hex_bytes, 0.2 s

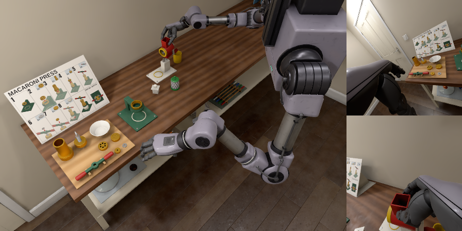R -65 806 1287, -39 80 -46, -77 -1 63, 29, tips 15 26 124, 23 70 126, 5 70 125, -12 42 56, -28 39 51. L -75 772 503, -27 96 11, 96 28 -7, 96, tips 15 12 123, 26 -105 124, 5 -106 125, -16 -106 122, -40 -102 103. Base. Camera 1854, -2 75 66, 100 3 0

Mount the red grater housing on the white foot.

8078B07D77559138BCD94800800800800800800800800800800800800800800800800800800800800800000800800800800800800800800800800800800800800800800800800
